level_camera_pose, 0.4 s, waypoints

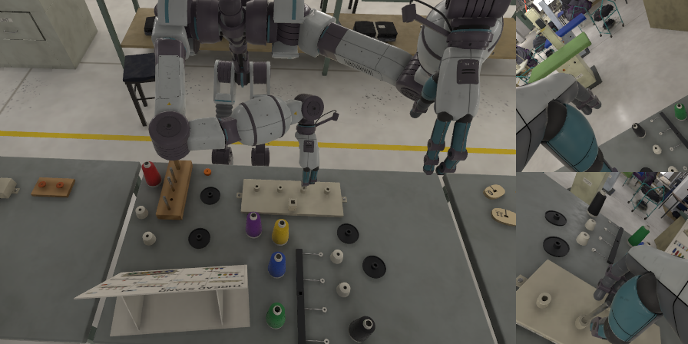R 180 970 681, 0 100 1, -5 1 -100, 27, tips 21 35 153, 33 81 154, 9 82 154. L 329 481 428, 0 100 0, 5 0 100, 119, tips 21 14 152, 30 -130 154, 6 -130 154. Base. Camera 1850, 0 81 58, 100 0 0
R545743420500600501495501400027t500500500i500500500m500500500 L582620357500600500505500600119t500500500i500500500m500500500 B500500500

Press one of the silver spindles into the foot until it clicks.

R545733417500600501495501400027t500501500i501501500
